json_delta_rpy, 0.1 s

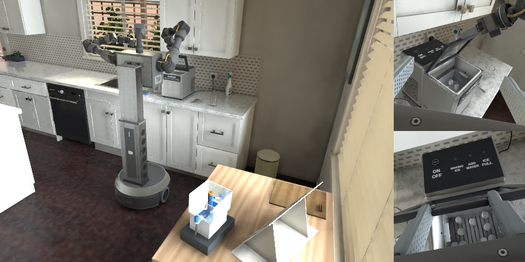R 604 -69 540, 72 -1 -70, -2 -100 0, 70. L 463 239 616, 51 -84 -21, -86 -52 0, 110. Base. Camera -2017 -1348 1016, 85 33 -42, 38 -93 4

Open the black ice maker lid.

{"right": {"position": {"x": 19.9, "y": -0.2, "z": 4.7}, "grip": 0.58}}
